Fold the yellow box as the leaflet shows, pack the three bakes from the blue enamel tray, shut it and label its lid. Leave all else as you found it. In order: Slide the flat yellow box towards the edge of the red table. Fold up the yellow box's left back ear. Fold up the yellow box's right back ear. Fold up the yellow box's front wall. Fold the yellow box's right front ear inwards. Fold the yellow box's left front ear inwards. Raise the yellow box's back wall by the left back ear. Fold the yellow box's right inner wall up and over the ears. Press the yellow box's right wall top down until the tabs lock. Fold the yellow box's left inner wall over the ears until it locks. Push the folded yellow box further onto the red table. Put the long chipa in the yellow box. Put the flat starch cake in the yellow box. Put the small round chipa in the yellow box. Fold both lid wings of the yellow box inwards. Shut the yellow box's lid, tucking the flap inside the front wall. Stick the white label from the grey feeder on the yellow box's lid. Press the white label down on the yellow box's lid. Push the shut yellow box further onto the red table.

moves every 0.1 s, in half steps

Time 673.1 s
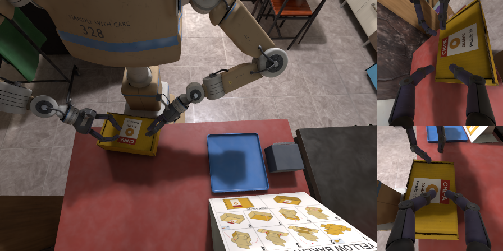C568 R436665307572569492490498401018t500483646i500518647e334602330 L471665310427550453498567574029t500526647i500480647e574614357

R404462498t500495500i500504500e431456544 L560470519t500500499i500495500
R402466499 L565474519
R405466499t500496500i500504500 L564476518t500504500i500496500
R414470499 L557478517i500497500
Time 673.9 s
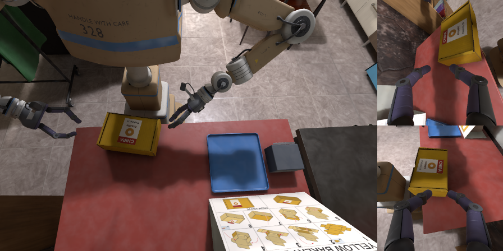C568 R403654306572569492491498400031t500475646i500523647e314590349 L492657315427550453498567574039t500528646i500472647e586596374

hold
hold
hold
L499500501
R500500503e503492494 Le499496493
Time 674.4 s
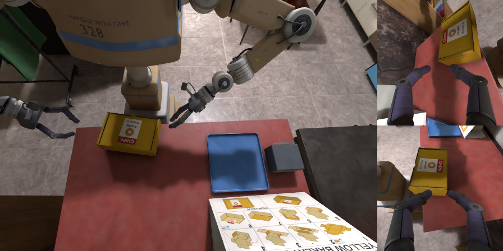C568 R403653306572569492491499400032t500475646i500524647e313590350 L492656315427550453498567574039t500528646i500472647e586595374

Re504488496 L500500503e497492492
R500500500e504488496 Le496490493
Re506486494 Le494490492
Re506482494 Le493488490
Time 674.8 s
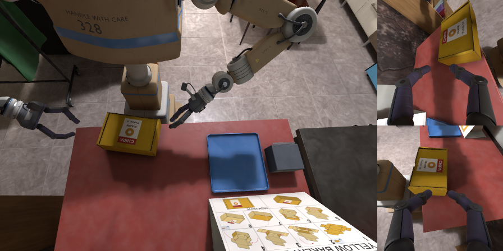C568 R403654306572569492491499400032t500475646i500524647e314587349 L492657315427550453498567574039t500528646i500472647e586593373

Re507480496 Le491486489
Re507480496 Le491484489
Re508478494 Le491484489
Re508480494 Le490486490
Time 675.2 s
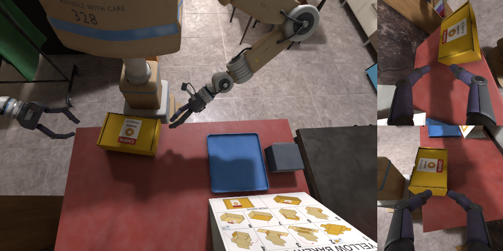C568 R403654306572569493491499400032t500475646i500524647e316583348 L492657315427550454498567574039t500528646i500472647e584589371

Re508478494 Le490484490
Re508480494 Le489484492
R500496503e508480494 Le489484492
Re507482496 Le490486493
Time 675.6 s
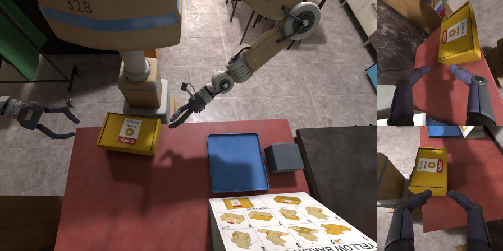C568 R403654306572569493491499400032t500475646i500524647e317578347 L492657315427550453498567574039t500528646i500472647e582586369

Re507488496 L500496503e491490494
Le496492496
hold
hold
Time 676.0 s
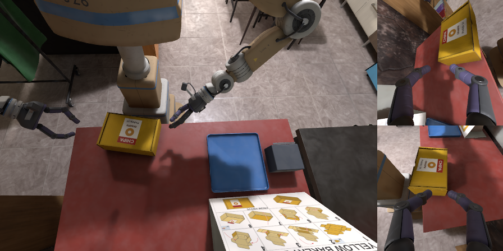C568 R403654306572569492491499400032t500475646i500524647e318576346 L492657315427550453498567574039t500528646i500472647e581584369

hold
hold
L500496500
R499496499 L500498497 B498500500
R499496493 L499498493 B496500500
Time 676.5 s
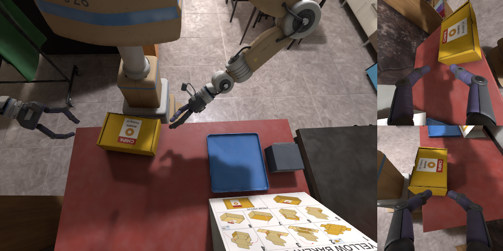C568 R403654306572569492491499400032t500475646i500524647e318576347 L492657315427550453498567575039t500528646i500472647e581584369

R500496489 L499496490 B494500500
R500496486 L500496486 B491500500
R500498480 L500498480 B489500500
R501498479 L500498477 B487500500
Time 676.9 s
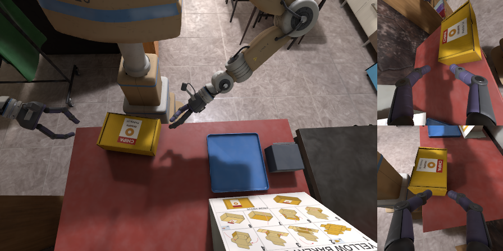C568 R403654306572569492491499400032t500475646i500524647e320576348 L492657315427550453498567574039t500528646i500472647e580585371

R500498475 L500496475 B486500500
R500496472 L500496472 B485500500
R500496469 L500496472 B484500500
R500496469 L500498469 B484500500
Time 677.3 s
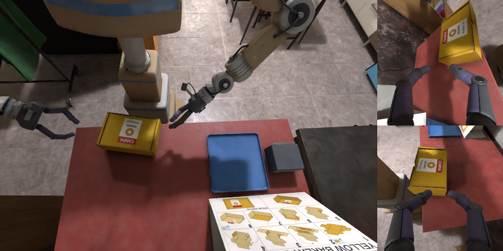C568 R403654306572569492491499400032t500475646i500524647e323577351 L492656315427550453498567574039t500528646i500472647e579586374

R500498472 L500498472 B484500500
R500498475 L500498472 B485500500
R501496476e518494481 L500496475 B486500500
R500496477 L500496477 B488500500
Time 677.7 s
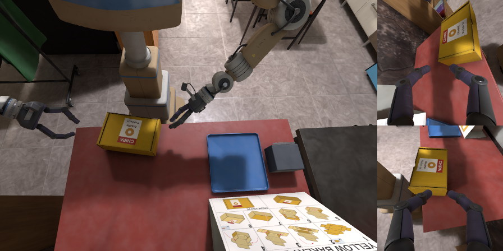C568 R403654306572569492491499400032t500475646i500524647e326576354 L492657315427550453498567574039t500528646i500472647e577586377

R500498483 L500498483 B490500500
R500500489 L500498489 B492500500
R500496492 L500496492 B494500500
hold
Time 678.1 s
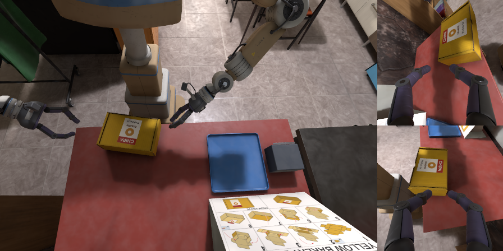C568 R403653306572569492491499400032t500475646i500524647e328576355 L493656315427550453498567574039t500528646i500472647e576587379

hold
R499498501 L499498501
R499498501
hold
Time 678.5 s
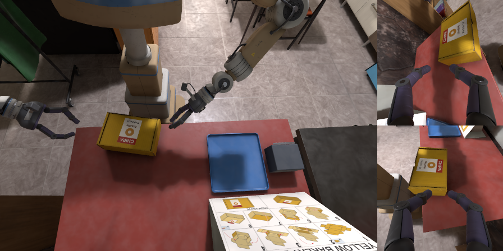C568 R403653306572569492491499400032t500475646i500524647e328576355 L492656315427550453498567574039t500528646i500472647e576587379

hold
R509500514503508500500
R517506528504520501500
R529512545506532500500
